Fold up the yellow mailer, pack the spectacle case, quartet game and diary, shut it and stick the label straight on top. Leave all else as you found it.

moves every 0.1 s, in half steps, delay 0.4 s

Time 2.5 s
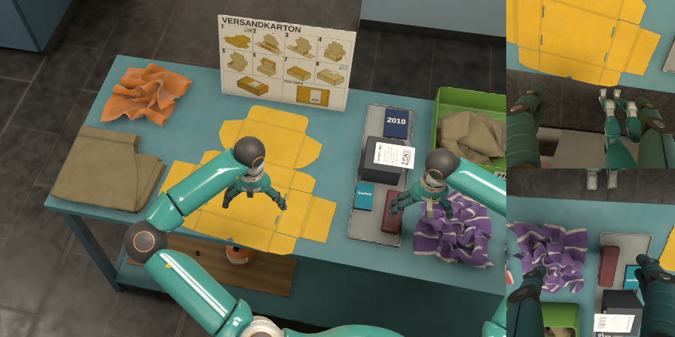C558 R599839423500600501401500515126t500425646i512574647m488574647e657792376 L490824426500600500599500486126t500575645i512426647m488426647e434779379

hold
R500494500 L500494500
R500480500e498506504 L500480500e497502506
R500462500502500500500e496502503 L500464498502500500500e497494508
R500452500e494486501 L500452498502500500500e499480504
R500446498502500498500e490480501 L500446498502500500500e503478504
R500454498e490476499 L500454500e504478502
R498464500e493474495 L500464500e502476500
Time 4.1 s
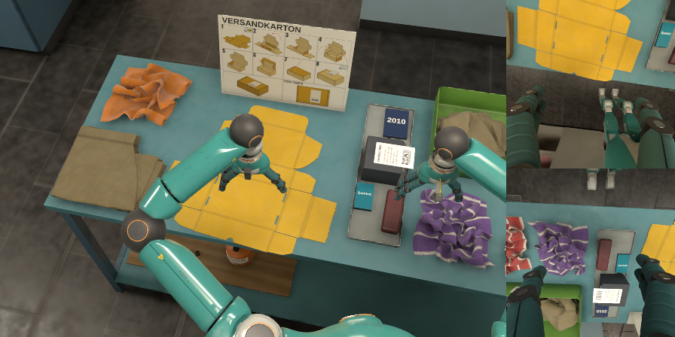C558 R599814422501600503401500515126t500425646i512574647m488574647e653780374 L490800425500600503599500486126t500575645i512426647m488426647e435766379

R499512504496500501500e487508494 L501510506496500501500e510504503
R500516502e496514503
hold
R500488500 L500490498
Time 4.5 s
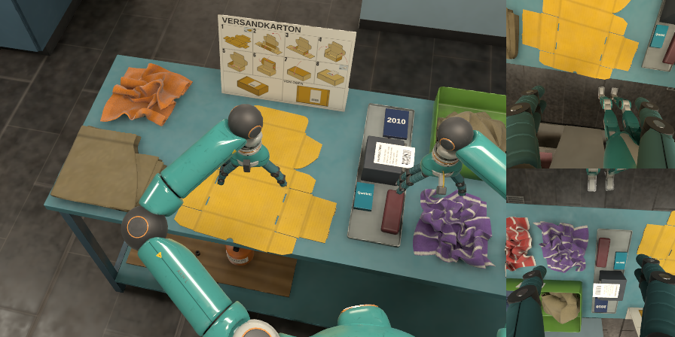C558 R599807422501600502401500515126t500425646i512574647m488574647e648774370 L490793425501600502599500486126t500575645i512426647m488426647e437760378

hold
E501504
E505517
E509531
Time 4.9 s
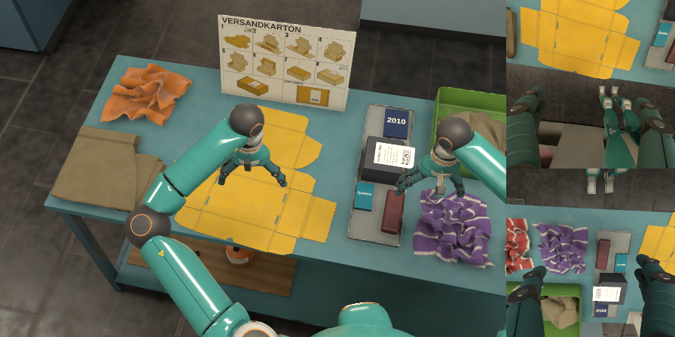C558 R599810423500600500401500515126t500425646i512574647m488574647e647776369 L490795426500600500599500486126t500575645i512426647m488426647e438761378

E509533
hold
hold
hold
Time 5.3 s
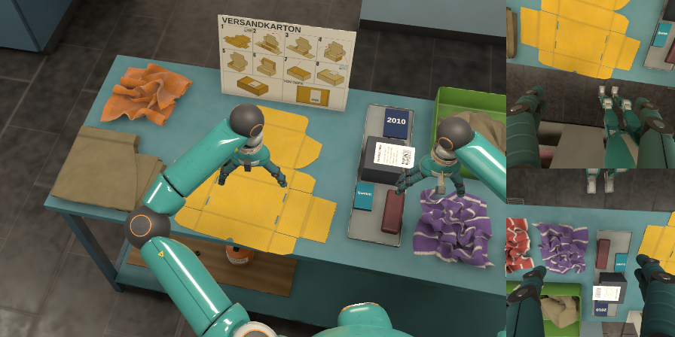C558 R599810423500600501401500515126t500425646i512574647m488574647e647775369 L490795426500600500599500486126t500575645i512426647m488426647e438761378

hold
hold
hold
hold
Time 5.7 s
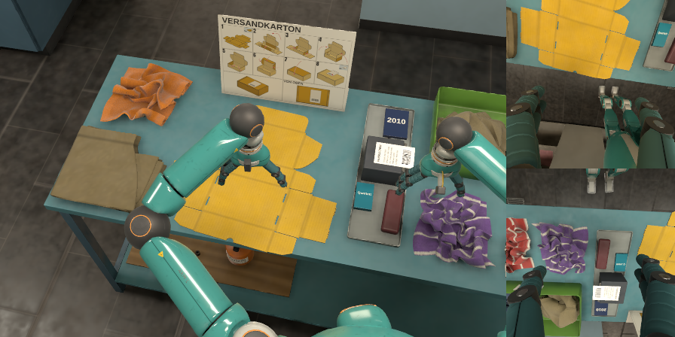C558 R599810423500600501401500515126t500425646i512574647m488574647e647775369 L490795426500600500599500486126t500575645i512426647m488426647e438761378

hold
B500503500
B500506499
B500509499
B501513498
B501516498
B501519498
B500521497
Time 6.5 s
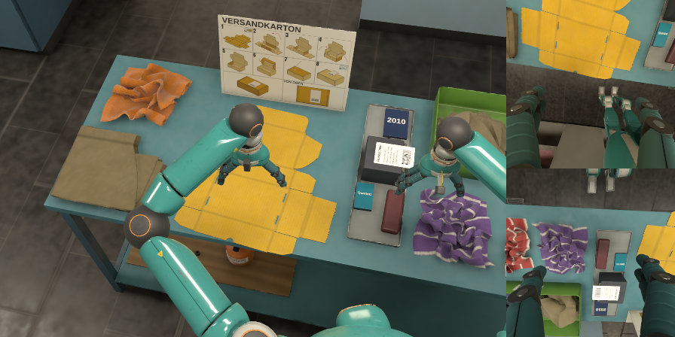C558 R599810423500600501401500515126t500425646i512574647m488574647e646775369 L490795426500600500599500486126t500575645i512426647m488426647e437761378

B501524497
B501526497
B501528496
B501531496
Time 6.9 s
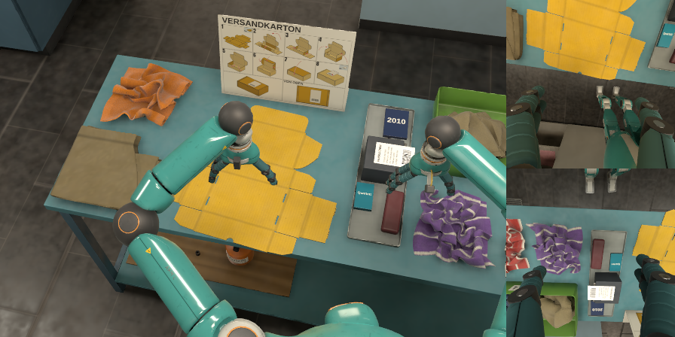C558 R592810424500600501401500516126t500425646i512574647m488574647e639775370 L484795428500600500599500485126t500575645i512426647m488426647e431761380

B501533496
B501535495
B501536495
B502537495
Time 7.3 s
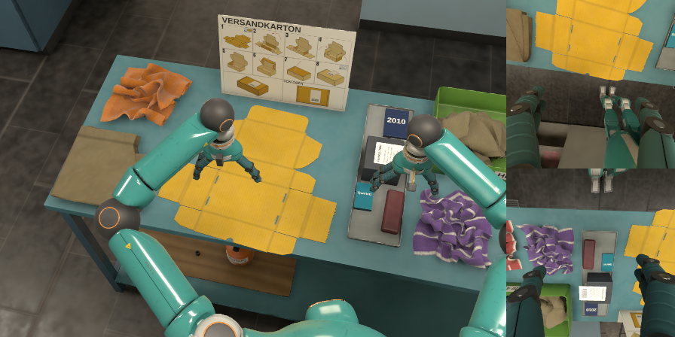C558 R583810425500600501401500517126t500425646i512574647m488574647e629775371 L474795430500600500599500484126t500575645i512426647m488426647e421761384

B502537495
B501538495
B501539495
B501539495
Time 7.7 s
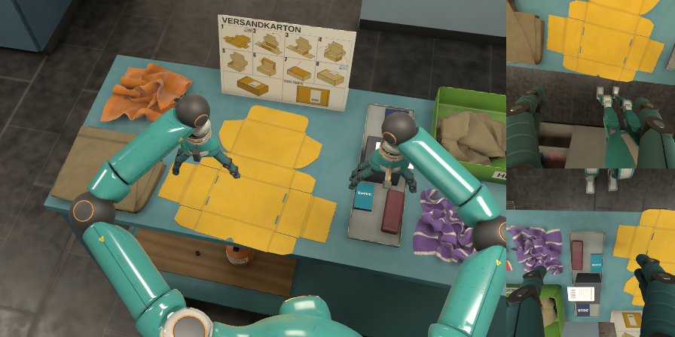C558 R569809428500600501402500518126t500425646i512574647m488574647e615775373 L460795434500600500598500483126t500575645i512426647m488426647e407761388

B502538495
B502537496
B501537496
B501536495
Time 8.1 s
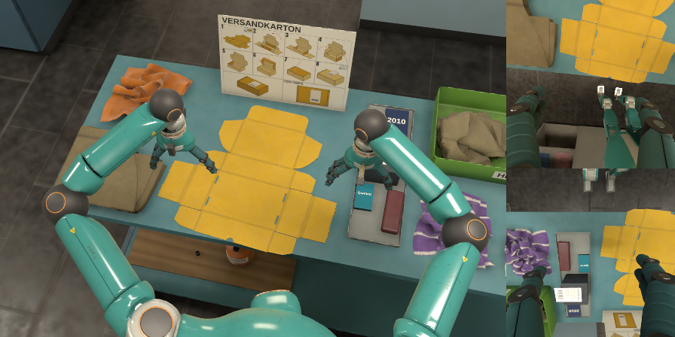C558 R555810430500600501402500520126t500425646i512574647m488574647e599775375 L446795439500600500598500481126t500575645i512426647m488426647e392761393

B501535495
B501533496
B501530496
B501528496
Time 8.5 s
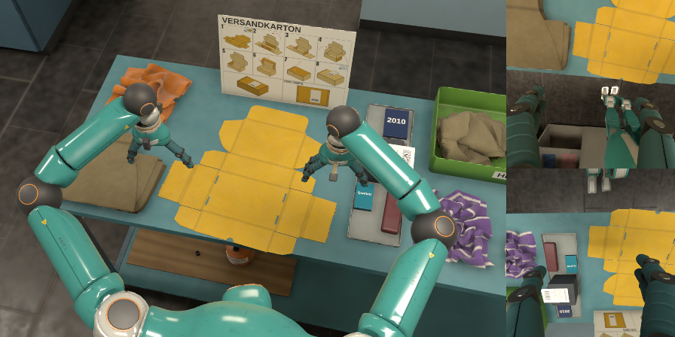C558 R540810434500600501402500521126t500425646i512574647m488574647e584775378 L432795443500600500598500480126t500575645i512426647m488426647e377761399

B501527497
B501524497
B501521497
B501518497
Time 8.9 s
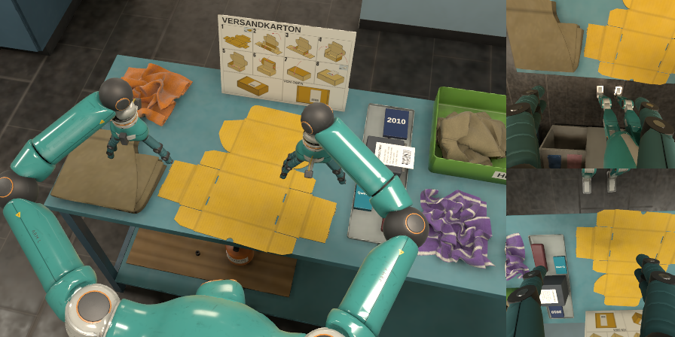C558 R527809436500600501403500522126t500425646i512574647m488574647e571775380 L419795448500600500598500479126t500575645i512426647m488426647e364761404

B501515498
B500512499
B500509499
B500506499
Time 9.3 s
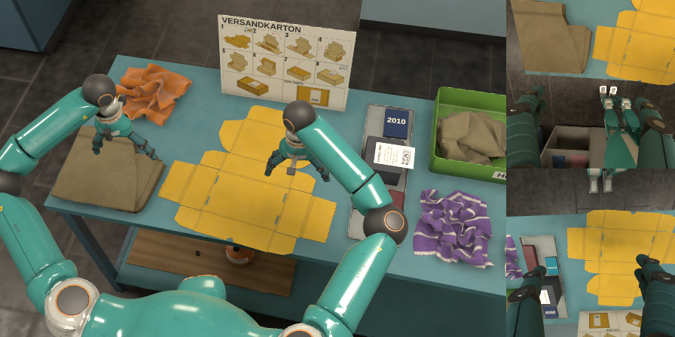C558 R518809439500600501403500523126t500425646i512574647m488574647e561775381 L409795451500600500597500478126t500575645i512426647m488426647e354761408

hold
hold
hold
hold
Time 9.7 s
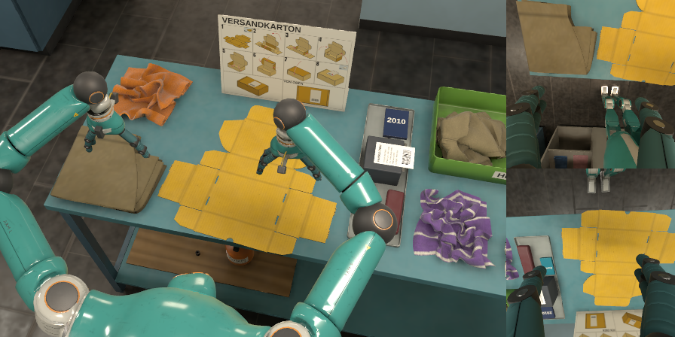C558 R513809440500600501403500524126t500425646i512574647m488574647e556775382 L405795453500600500597500477126t500575645i512426647m488426647e349761410

hold
hold
E486500
E462500
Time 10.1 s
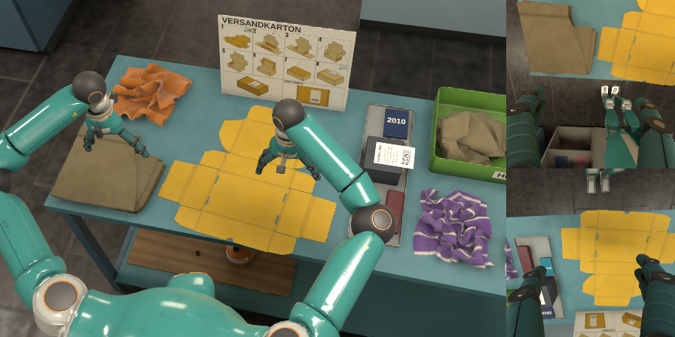C558 R513810440500600501403500524126t500425646i512574647m488574647e555775383 L405795453500600500597500477126t500575645i512426647m488426647e348761410

E439500
E431500
E447500
hold
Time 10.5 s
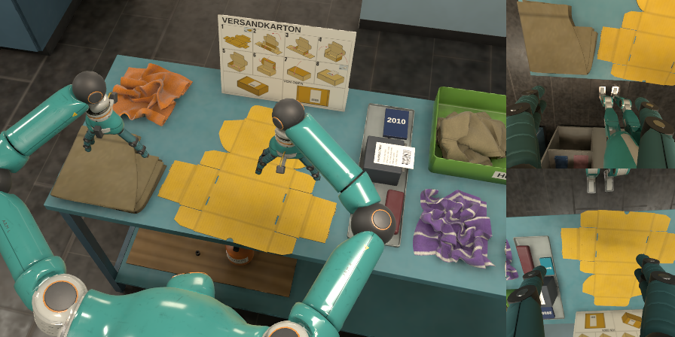C558 R513809440500600501403500524126t500425646i512574647m488574647e555775383 L405795453500600500597500477126t500575645i512426647m488426647e348761410

hold
hold
hold
hold
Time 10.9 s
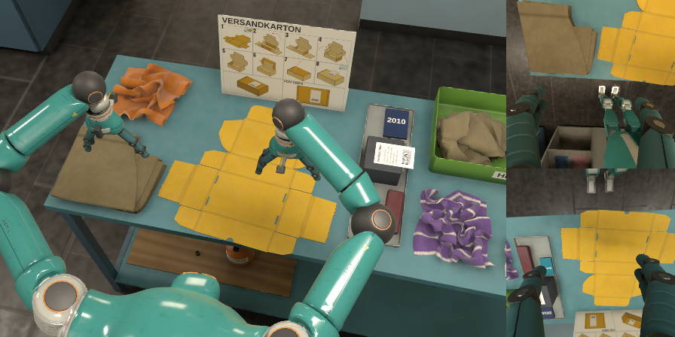C558 R513809440500600501403500524126t500425646i512574647m488574647e555775383 L405795453500600500597500477126t500575645i512426647m488426647e348761410

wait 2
R500500502
R503502505504504499500
R507506513507510496500
R512510524511514495500
R516512533517518494500e503496497
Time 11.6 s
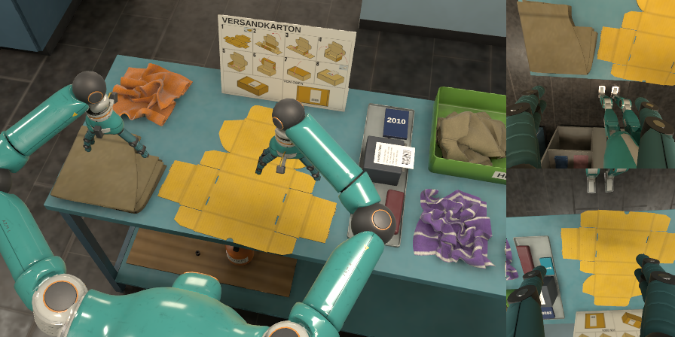C558 R513809440500600501403500524126t500425646i512574647m488574647e555775383 L405795453500600500597500477126t500575645i512426647m488426647e348761410

R522512540521524493500e507494494
R528510547527528491500e509494494
R534512555533530490500e509498494
R540510562538530489500e510498491
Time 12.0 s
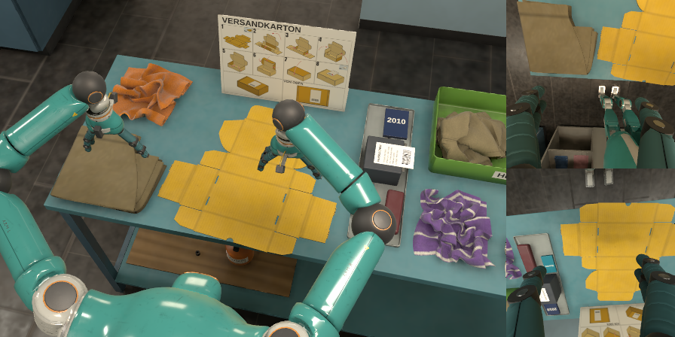C558 R514811443502600506405501530126t500425646i512574647m488574647e555775382 L405795453500600500597500477126t500575645i512426647m488426647e348761410

R545504567543530490500e512496491
R550498570548530492500e514496488
R550492570552526493500e516496488
R548484571556520493500e517494486
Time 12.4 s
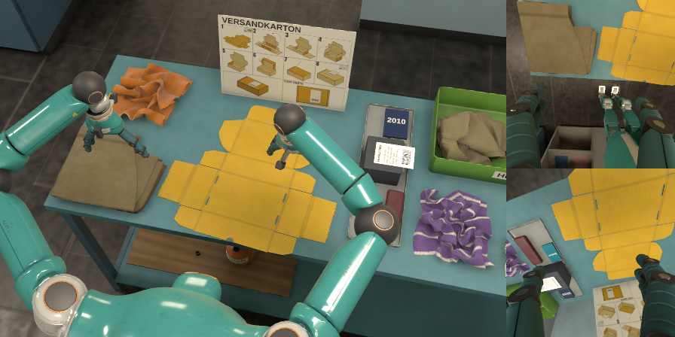C558 R521813454512596524413499549126t500425646i512574647m488574647e557774381 L405795453500600500597500477126t500575645i512426647m488426647e348761410

R541482568557514496500e517498486
R535472566559508498500e517494484
R526470557558498500500e519494483
R512472549554488501500e520496481
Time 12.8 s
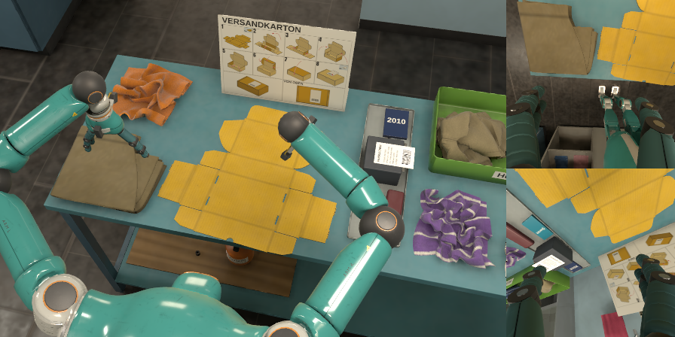C558 R532812470526582551425484564126t500425646i512574647m488574647e559773379 L405794453500600500597500477126t500575645i512426647m488426647e348760410

R497478538550478502500e518496481
R478482528542468502500e517494484
R462490520533460498500e513498486
R446496513525452492500e510502491
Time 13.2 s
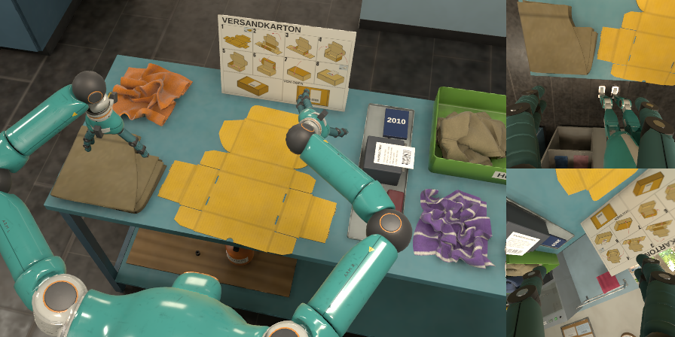C558 R539806485531553579428459556126t500425646i512574647m488574647e563772376 L405794453500600500597500477126t500575645i512426647m488426647e348760410

R430494509519446483500e505500495
R420502503512442474500e499504502
R415504498510442465500e494504508
R418516491508442455500e490506511
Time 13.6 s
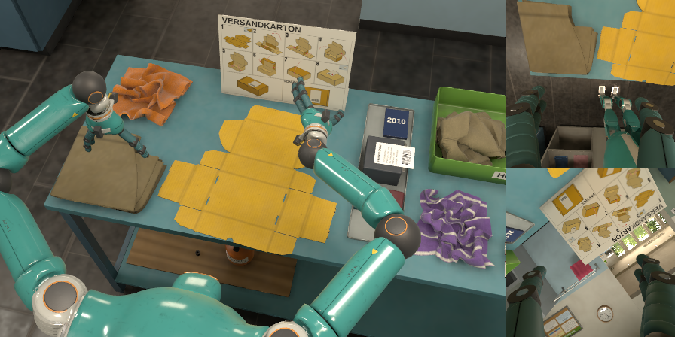C558 R534802492510526596420445523126t500425646i512574647m488574647e566771373 L405795453500600500597500477126t500575645i512426647m488426647e348761410

R428534483503446452500e490508511
R445548476500448449500e490508511
R462562472495452448500e490508511
R482572469491458445500e490506511
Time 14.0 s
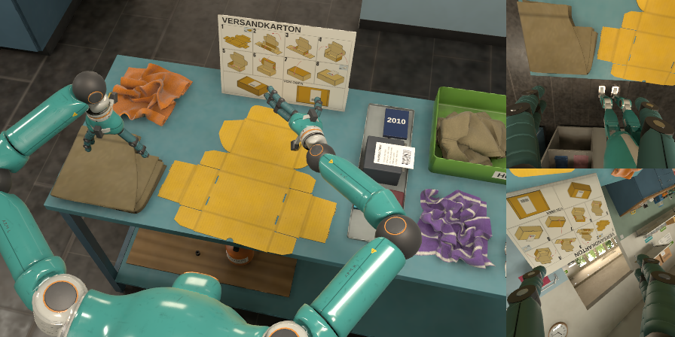C558 R516802493473517595410461481126t500425646i512574647m488574647e566771373 L405795453500600500597500477126t500575645i512426647m488426647e348761410

R501580471486464444500e488504511
R518582471484470444500e488504511
R535578473484474442500e490504509
R550570476482480445500e490502509
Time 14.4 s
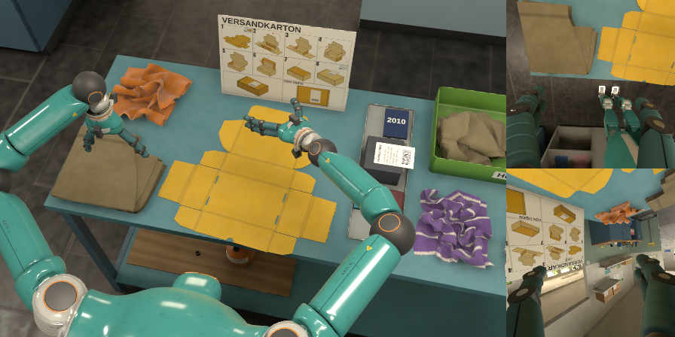C558 R503812487447533578416496445126t500425646i512574647m488574647e564773376 L405795453500600500597500477126t500575645i512426647m488426647e348761410

R558562478483484447500e490502509
R565552480483488448500e490502509
R570544483484492452500e490502509
R570536485485496456500e490502509
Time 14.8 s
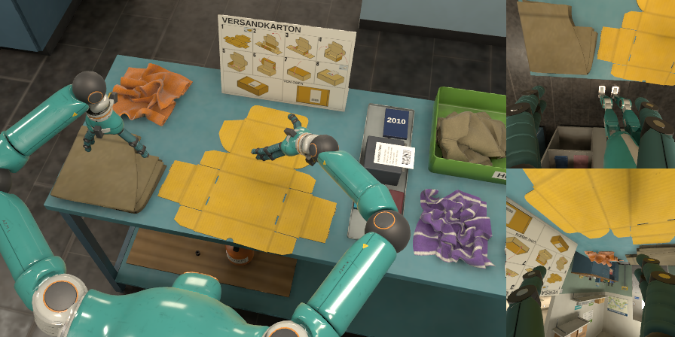C558 R507831480452563560436521426126t500425646i512574647m488574647e561774378 L405795453500600500597500477126t500575645i512426647m488426647e348761410

R569526487486498460500e491502506
R561518489489500464500e491502506
R555512491490502467500e493500506
R549506490491502473500e495500505
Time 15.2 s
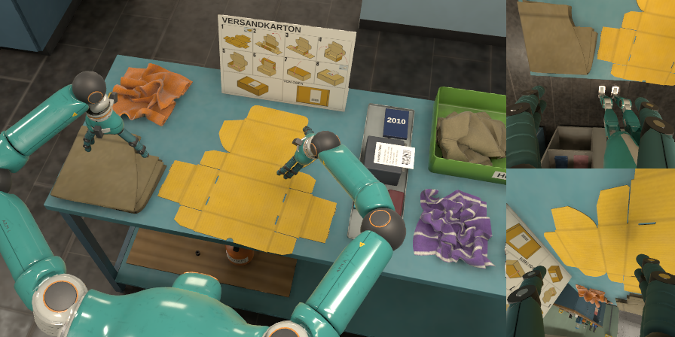C558 R522843476475585547454533418126t500425646i512574647m488574647e560775379 L405795453500600500597500477126t500575645i512426647m488426647e348761410

R539504492493502479500e497502503
R530500495496502484500e497500503
R517502496498500490500e497500503
R508500498499500494500e499500502
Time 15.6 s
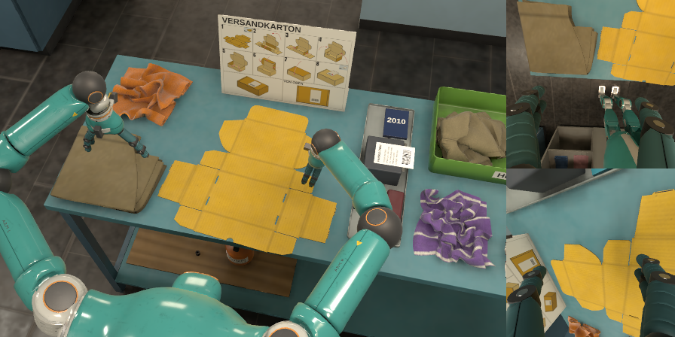C558 R537848473500592540464537414126t500425646i512574647m488574647e558775380 L405795453500600500597500477126t500575645i512426647m488426647e348760410

R502500500
hold
hold
hold
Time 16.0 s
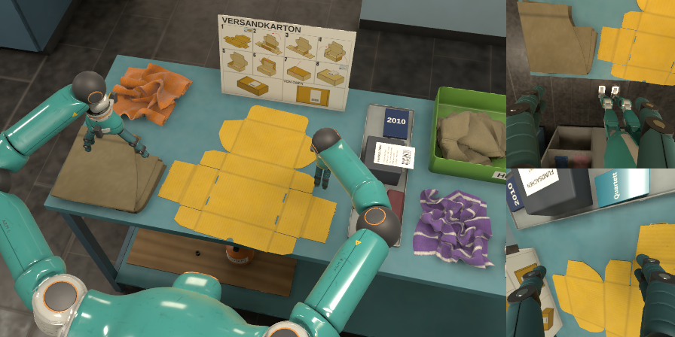C558 R544848471512592536468538413126t500425646i512574647m488574647e558776381 L405794453500600500597500477126t500575645i512426647m488426647e348760410

R500528500498500500500t500507500i500494500m500494500 L525522519504502493500t500493500i500507500m500507500e507496502
R500550500t500512500i500488500m500488500 L553546541511504485500t500488500i500512500m500512500e515506511
R500540502t500511500i500489500m500489500 L571560553514504482500t500489500i500511500m500511500
R500518502t500509499i500490499m500490499 L580566557518504479500t500491500i500511500m500511500
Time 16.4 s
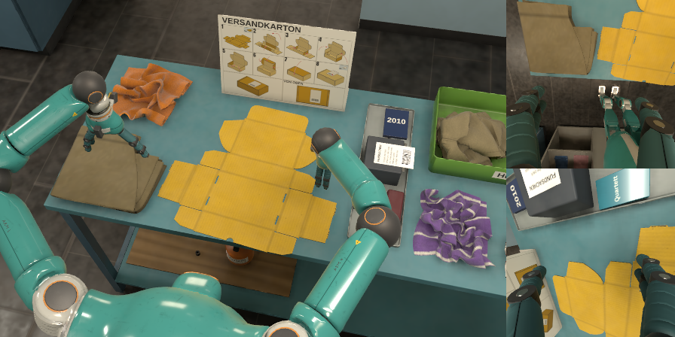C558 R544848471513592536468538413126t500425646i512574647m488574647e558776381 L405794453500600500597500477126t500575645i512426647m488426647e348761410

Rt500507500i500490500m500490500 L582566558519504477500t500493500i500510500m500510500
R500498500t500506500i500496500m500496500 L580566559519506477500t500494500i500504500m500504500e531556525
Rt500505500i500496500m500496500 L583570560519506477500t500494500i500504500m500504500
Rt500501501i500495500m500495500 L583570562519504477500t500499501i500505500m500505500
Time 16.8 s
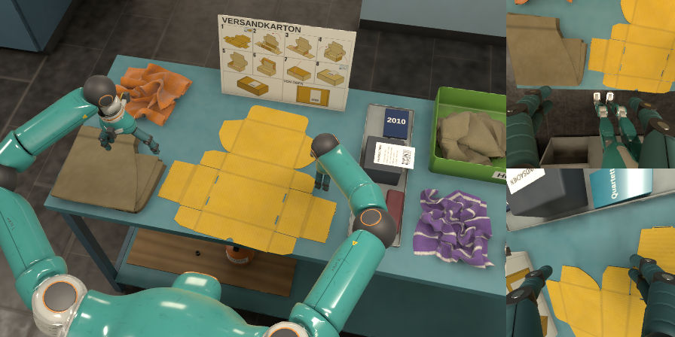C558 R544856471513593535468537413110t500436646i512563647m488563647e556780382 L415803460509599506596493475110t500564646i512437647m488437647e352763413

Rt500498500i500498500m500498500 L581568563519504477500t500502500i500502500m500502500
R500500498t500500499i500499500m500499500 L578572557517504477500t500500499
Rt500511500i500492500m500492500 L560574543514504482500t500489500i500508500m500508500
Rt500503500i500501500m500501500 L543578531511502487500t500497500i500499500m500499500
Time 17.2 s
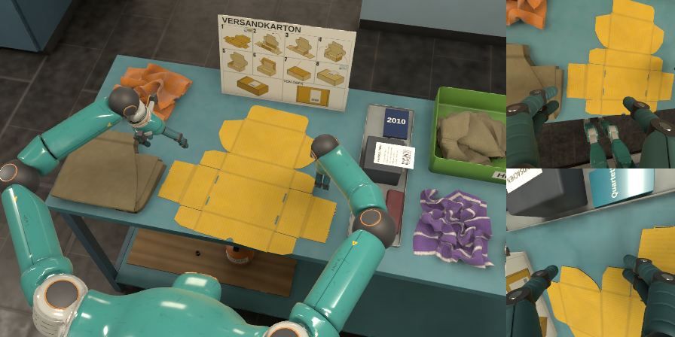C558 R544856471513593535468537413094t500444646i512555647m488555647e556780382 L433818473525595518593481469094t500556646i512445647m488445647e359774418

Ri500502500m500502500 L531582525510502489500
L528582520508502492500t500504499
L523574517506500492500t500502499
L520562516505500495500
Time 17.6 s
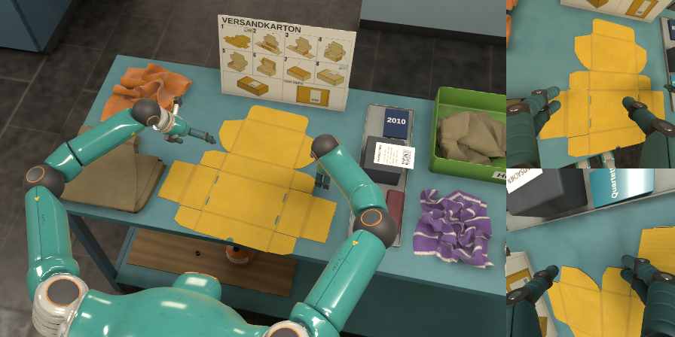C558 R544856471513593535468537413088t500446646i512551647m488551647e557780382 L449833485540587528588471463088t500554646i512449647m488449647e369786422

L510534508
L502512501
hold
hold
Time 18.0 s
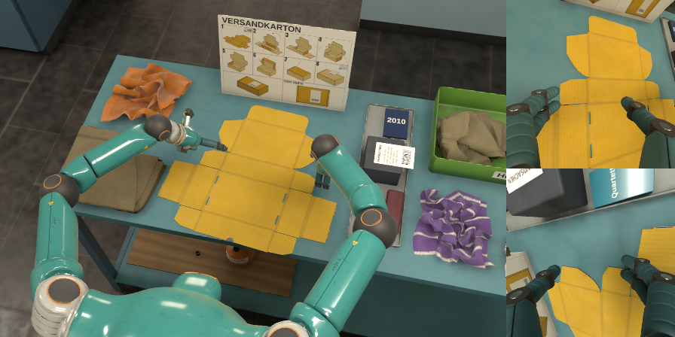C558 R544856471513593535468537413089t500446646i512552647m488552647e557780382 L456851490546583532586468461090t500554646i512447647m488447647e374797421

R497522503 L497520503
R495540503502498500500 L491540504
R495548503 L491550504500498498500
R495540503503500497500 L493542504
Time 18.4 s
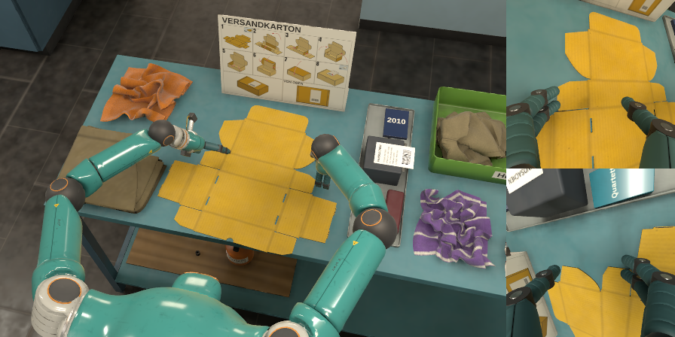C558 R544856471513593535468537413089t500446646i512553647m488553647e557780382 L457855491547582533586467460090t500554645i512447647m488447647e376800421

R496530501 L494530501
R500518500 L498518500
hold
hold
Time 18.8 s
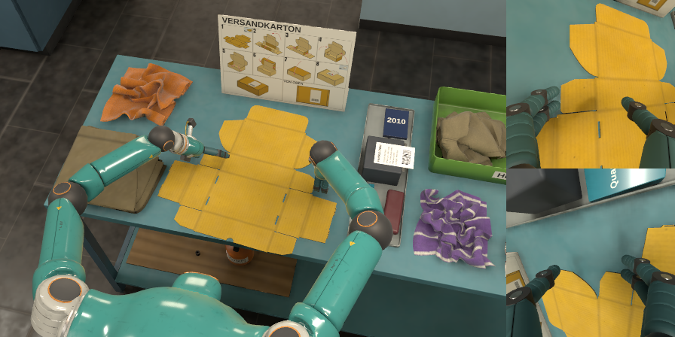C558 R543864472513592536469538413089t500446646i512553647m488553647e555784383 L455864492547582533586467461090t500554645i512447647m488447647e376803420

hold
Ri500501500 Lm500499500
R498502499m500501500 L501506496
R495502495 L502504489
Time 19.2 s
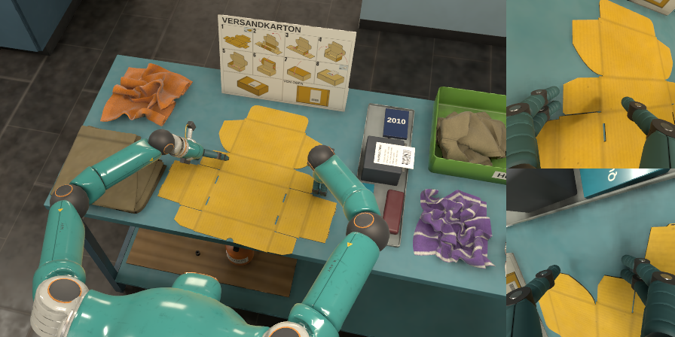C558 R543867472514592537469539413089t500446646i512552647m488552647e554786383 L455866493547582534586467461090t500554645i512447647m488448647e377805420

R491502488500498500500i500502500m500502500 L499502480
R487500481i500503500m500503500 L497502470498498499500m500499500
R487500472500498500500 L492500461498496499500
R487500464500496500500i500504499m500504499 L487500448498494499500m500498500
R488502460500494500500 L484502442498494500500
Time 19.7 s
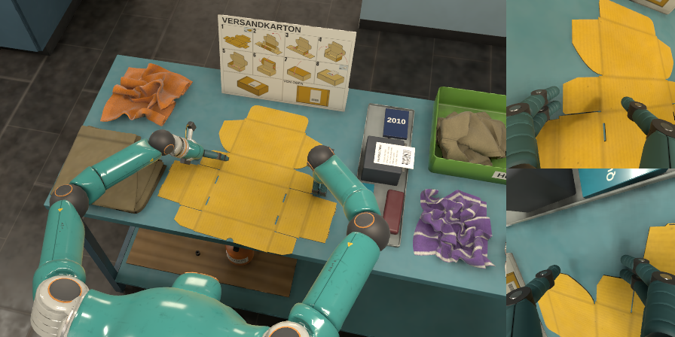C558 R542867472514592537469539413088t500446646i512551647m488551647e554786383 L455866492546582534586468460089t500554645i512447647m488447647e376805420

R488502460500494500500 L486502442498494500500
R490502459500494500500i500503500m500503500 L486502442500494498500m500499500
R490502459500494500500 L484502442500494498500
R489502462500494500500 L484502444498494500500
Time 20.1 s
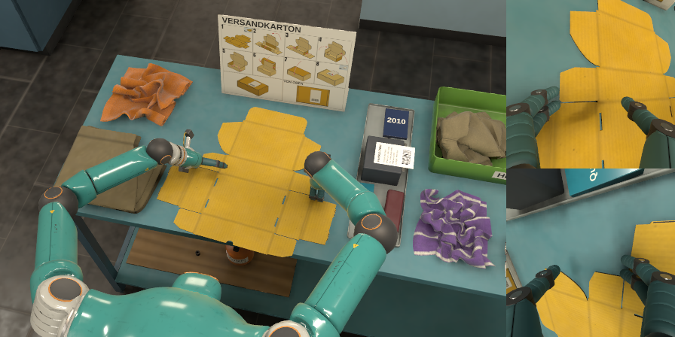C558 R540867466513592537471539412089t500446646i512552647m488552647e558784380 L453866484546582534587467463090t500554645i512447647m488447647e369805418

R489502464i500502500 L488502449498496500500
R492502469500496500500 L490502459
R493502479i500501500 L493502471500498498500
R497502488 L496502484
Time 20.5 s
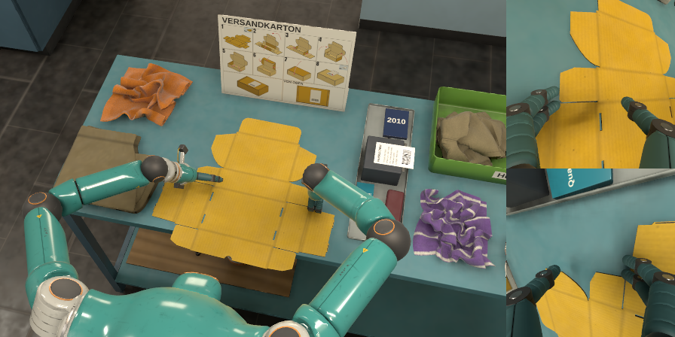C558 R537867457511592538476539411090t500446646i512554646m488553646e564782376 L450866471544582537588467467090t500554645i512447647m488447647e360805414

L499502494498498500500m500499500
Lm500499500
Lm500499500
Rm500502500
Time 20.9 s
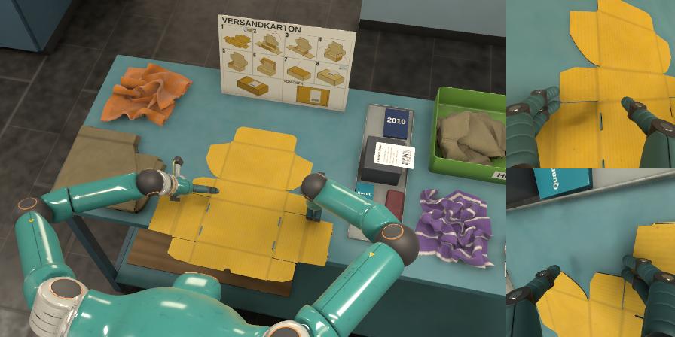C558 R535867451510592538478540411090t500446646i512554646m488553646e567781372 L448866462544582538589467469090t500554645i512447647m488447647e354806411

R500494502t500493499i500509500m500510500e498490500 L500494500t500492500i500507500m500508500
R503480503i500510501m500511500 L499480504t500488500i500511500m500512500
R500466502500500502500t500494500i500507500 L496464509501500496500i500511500m500512500
R495462497499500504500i500500499m500501500 L493460514501502494500t500493500i500511500m500496500
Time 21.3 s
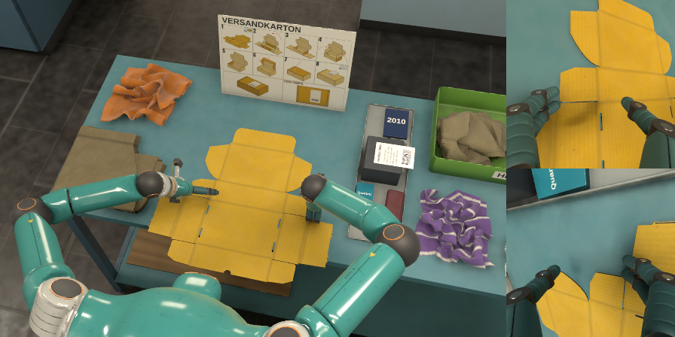C558 R535867450510592538478539411090t500446646i512554646m488553646e567780372 L447866461543582538589467470090t500554645i512447647m488447647e354806411

R479470489499502513500i500498500m500497500 L487468522498508484500t500496500i500512500
R456486474499506523500i500498500 L477484530497514470500t500496500i500510500
R443502460499508529500 L468496537496518460500t500491500i500505500
R439504461499508531500 L467494541498516459500t500495500i500503500
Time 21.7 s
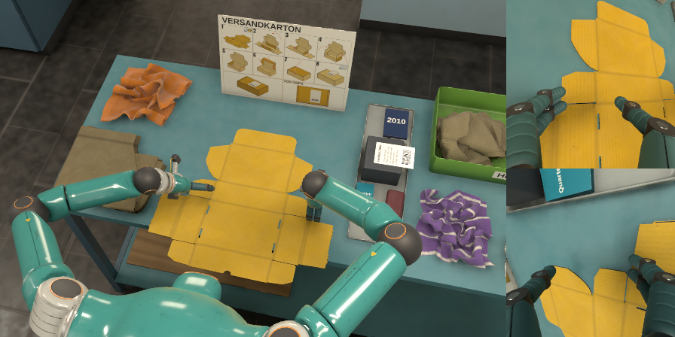C558 R535862450509592538478539411106t500439645i512563647m488563647e568778372 L447861462544581538589466470068t500543645i512457647m488458647e353804411

R446506464499508529500 L469494543499514461500t500495500e489552472
R446506464498506527500 L475496539497516464500i500503499m500503500e509584471
R441506459499506529500e513510485 L471498540498518459500t500490498i500509498m500510500e531590476
R434504458500508533500 L467498543499518455500t500498500i500501500m500506500
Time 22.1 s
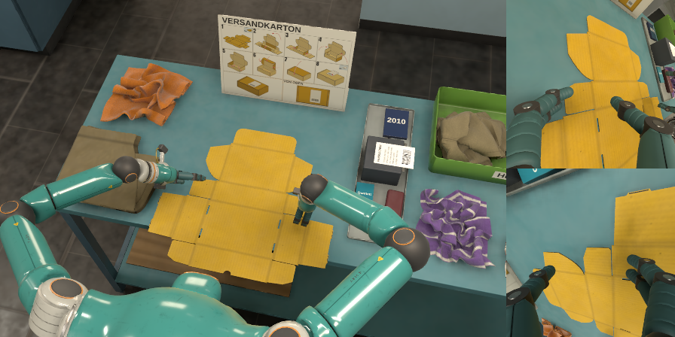C558 R525859444494592538467534412104t500439646i512560647m488560647e571777368 L442857469566569530575446462060t500536645i512467647m488450647e347802407

R428506452499510537500 L467498541500518457500i500498500m500512500
R426510448497510540500 L475500533497516464500i500496501m500512500
R421508447500510541500 L485498522500510475500t500501500i500498500m500507500
R418508444500510541500 L494500510502504489500t500491498i500506499m500503499
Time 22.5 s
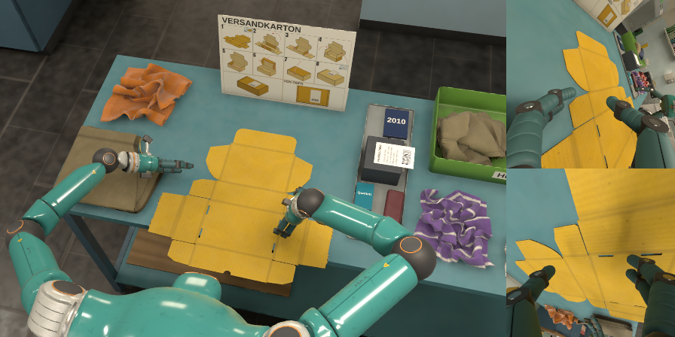C558 R511860436476589538456525414104t500439646i512560647m488560647e574779364 L436856478586547519550426456048t500529645i512473646m488455647e348816402

R418510444499510539500 Lt500501500i500499500m500504500
R421512445499508539500e501576471
R441524459499506531500e495572472 Lt500505501
R468542479500504516500e491562480
